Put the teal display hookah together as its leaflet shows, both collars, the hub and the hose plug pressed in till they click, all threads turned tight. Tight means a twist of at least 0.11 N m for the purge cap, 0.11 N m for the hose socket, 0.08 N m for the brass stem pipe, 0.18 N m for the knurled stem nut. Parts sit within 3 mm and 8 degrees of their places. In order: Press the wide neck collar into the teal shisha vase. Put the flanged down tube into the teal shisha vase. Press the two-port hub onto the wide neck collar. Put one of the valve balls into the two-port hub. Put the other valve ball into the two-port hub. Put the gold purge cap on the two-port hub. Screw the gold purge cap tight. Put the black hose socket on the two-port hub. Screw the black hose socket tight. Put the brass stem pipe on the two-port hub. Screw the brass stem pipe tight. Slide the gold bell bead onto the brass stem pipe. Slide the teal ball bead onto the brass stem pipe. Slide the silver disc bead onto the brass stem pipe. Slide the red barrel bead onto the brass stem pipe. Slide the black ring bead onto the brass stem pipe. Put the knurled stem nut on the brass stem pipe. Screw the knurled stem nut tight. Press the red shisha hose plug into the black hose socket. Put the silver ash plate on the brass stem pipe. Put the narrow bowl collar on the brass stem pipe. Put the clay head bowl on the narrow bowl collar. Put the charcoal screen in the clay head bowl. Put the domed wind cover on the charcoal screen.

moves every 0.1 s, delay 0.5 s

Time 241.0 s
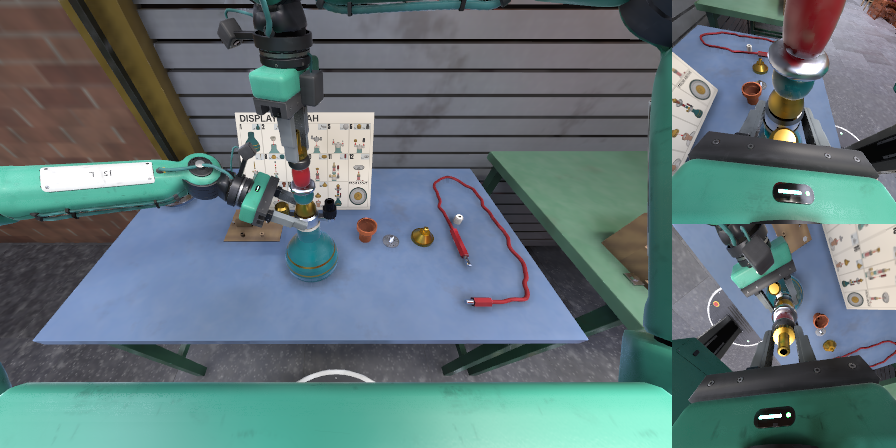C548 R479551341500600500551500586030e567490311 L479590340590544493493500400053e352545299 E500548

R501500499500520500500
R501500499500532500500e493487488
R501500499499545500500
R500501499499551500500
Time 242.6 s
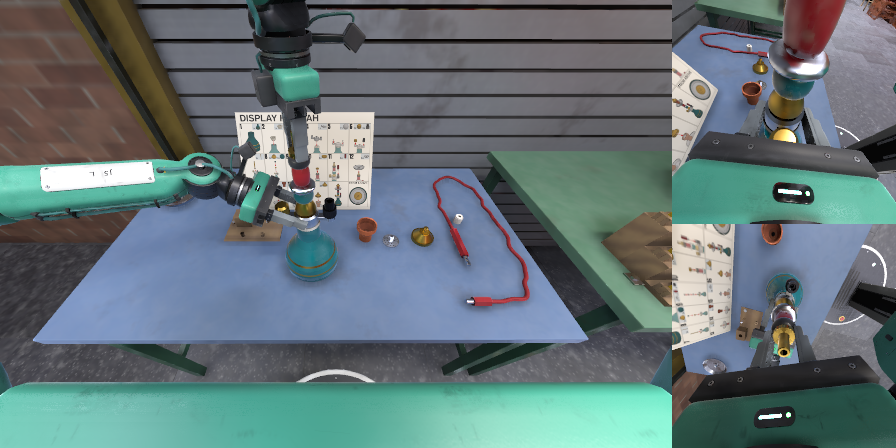C548 R480551341500600500525500403030e553471290 L479590340590544493493500400053e352545299 E500548

R501501500500506500500
hold
hold
R501500500500500500500
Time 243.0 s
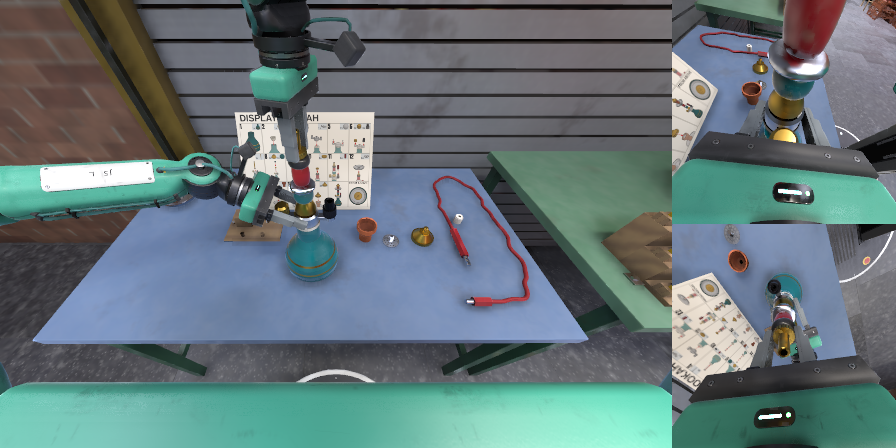C548 R480551341500600500458500409030e545467282 L479590340590544493493500400053e352545299 E500548

hold
hold
hold
R501500500500500500500
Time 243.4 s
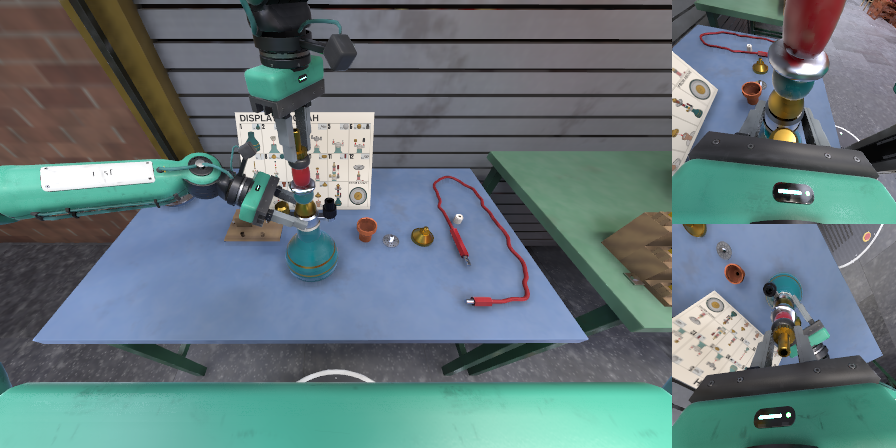C548 R480551341500600500449500414030e544467281 L479590340590544493493500400053e352545299 E500548

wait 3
R501500500500488500512
R500501500500476500500
R500501500500463500500
R500500499500454500500
R501499499500449500500
R501500500500449500500
R501500500500448500500
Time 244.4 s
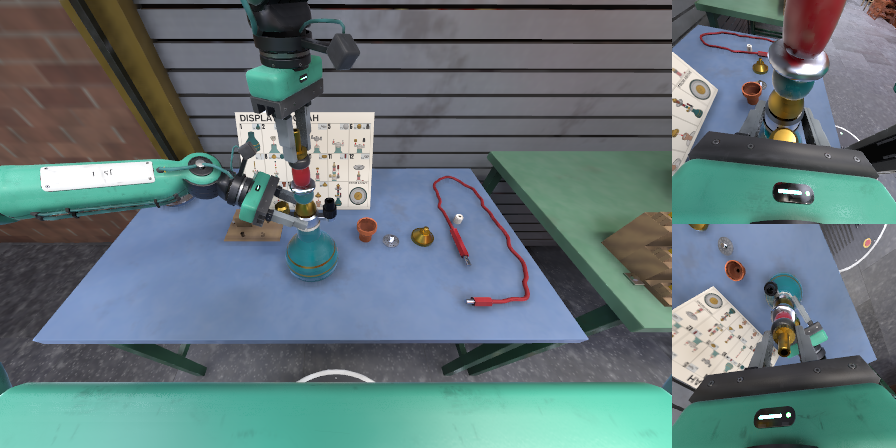C548 R480551341500600500464500407042e547468283 L479590340590544493493500400053e352545299 E500548

R501500500501449500500
R501500499501448501500e514516520
R501500499500448500500
R501499499500449500500
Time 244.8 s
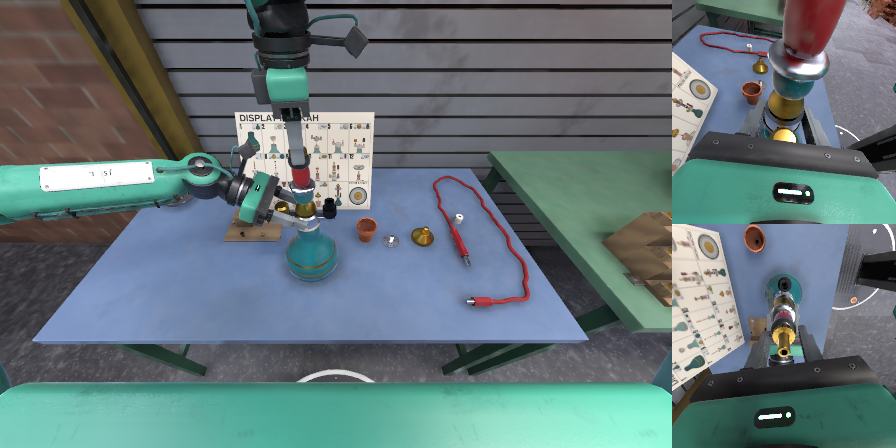C548 R479552341500600500534500406042e555473293 L479590340590544493493500400053e352545299 E500548

R501499500500449500500
R501500500500449501500
R501500500500449501500e508519517
R501500499500449500500
